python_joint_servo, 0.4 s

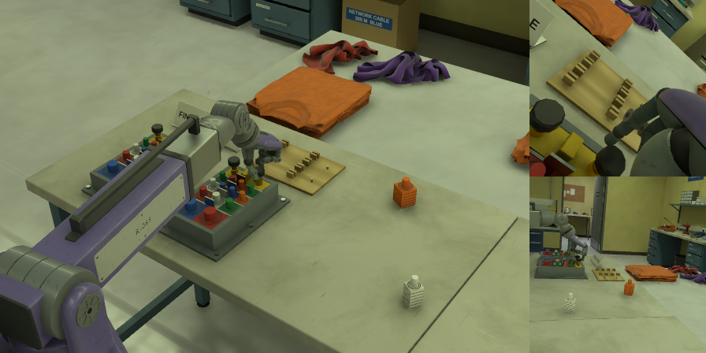R joints -31 91 94 -6 -55 12, 634 355 99, -2 0 -100, 93 37 -2, 13, tips 5 24 122, 25 70 123, 6 36 81, -8 30 75, -18 32 65. Torso joints 652. Base. Camera -58 -935 1115, 39 72 -58, 87 -50 -3
arm.servo_j([-0.548, 1.588, 0.094, -0.113, -0.967, 0.203])
arm.gripper.move(0.013)
arm.move_thumb(0.005, 0.024, 0.122)
arm.move_index(0.025, 0.070, 0.123)
arm.move_middle(0.006, 0.036, 0.081)
arm.move_ring(-0.008, 0.030, 0.075)
arm.move_little(-0.018, 0.032, 0.065)
torso.move(0.652)
base.move(0.000, 0.000, 0.000)

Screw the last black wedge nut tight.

arm.gripper.move(0.000)
arm.move_thumb(0.005, 0.041, 0.121)
arm.move_index(0.027, 0.054, 0.121)
arm.move_middle(0.006, 0.035, 0.081)
arm.move_little(-0.017, 0.032, 0.064)
